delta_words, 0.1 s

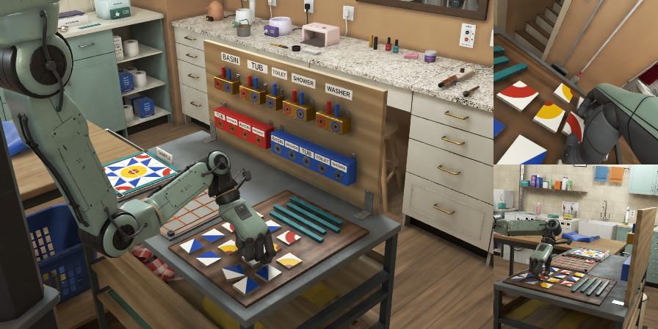R -16 878 1200, 2 100 -1, 63 -2 -78, 25, tips 22 25 130, 22 86 131, 8 52 89, -14 48 79. Base. Camera 893, -2 45 89, 100 4 0

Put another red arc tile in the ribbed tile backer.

R left 1 up 11 away 1 close 15t501509497i501492496m500500496r500500496 B500500500
